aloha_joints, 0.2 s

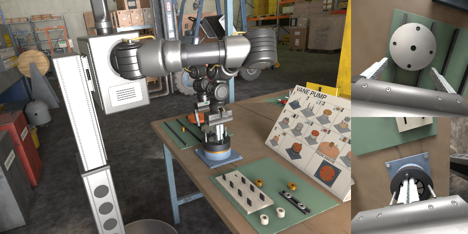R joints 92 36 -117 127 -68 -14 94, 393 -244 100, 0 0 -100, -99 11 0, 3. L joints 84 11 -116 83 -49 3 68, 525 44 41, -2 -24 -97, -100 10 0, 110. Torso joints 837. Base. Camera -148 -1005 575, 39 85 -37, 89 -45 -11
[1.471, 0.184, -2.027, 1.453, -0.859, 0.049, 1.185, 1.00, 1.605, 0.626, -2.038, 2.213, -1.188, -0.242, 1.642, 0.02, 0.837, 0.000, 0.000, 0.000]

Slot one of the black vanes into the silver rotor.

[1.471, 0.185, -2.027, 1.454, -0.859, 0.048, 1.185, 1.00, 1.584, 0.624, -2.041, 2.199, -1.180, -0.259, 1.629, 0.00, 0.837, 0.000, 0.000, 0.000]
